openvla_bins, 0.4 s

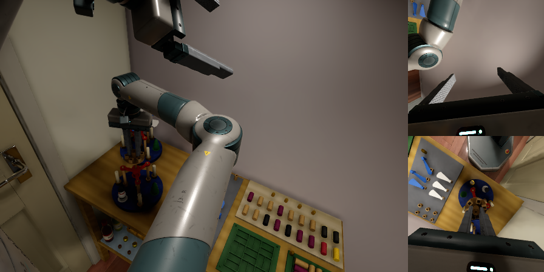R -255 56 790, -13 77 62, -99 -13 -4, 20. L 24 -179 392, 63 4 78, -16 -97 18, 128. Base. Camera 1610, 12 -77 -63

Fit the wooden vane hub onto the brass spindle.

127 134 133 128 128 128 1 128 128 128 128 128 128 255 128 128 128
